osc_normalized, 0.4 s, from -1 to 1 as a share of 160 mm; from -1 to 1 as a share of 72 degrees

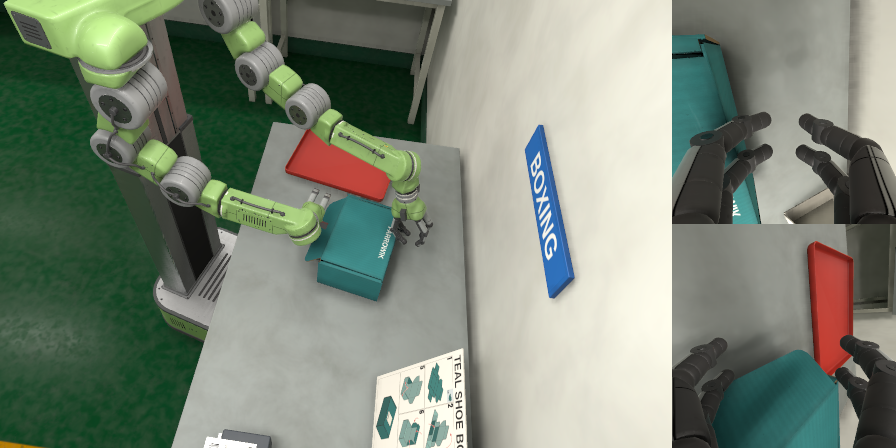R 418 18 904, -15 70 -70, 5 71 70, 111, tips 19 -63 146, 18 63 147, -18 62 146, -18 -62 147. L 715 55 916, 34 -11 -93, 94 -2 34, 26, tips 18 22 146, 18 -21 147, -18 -19 146, -18 21 147. Base. Camera 729 -773 2014, -17 57 -80, 92 38 7

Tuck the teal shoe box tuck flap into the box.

[0.109, 0.013, 0.119, -0.003, -0.006, -0.023, -0.74, 0.000, 0.000, 0.000, 0.000, 0.000, 0.000, 0.000, 0.000, 0.000, 0.000, 0.000, 0.000, -0.001, -0.003, -0.001, -0.002, -0.002, -0.006, 0.54, 0.000, 0.000, 0.000, 0.000, 0.000, 0.000, 0.000, -0.009, 0.002, 0.000, 0.000, 0.000, 0.000, 0.000, 0.000]
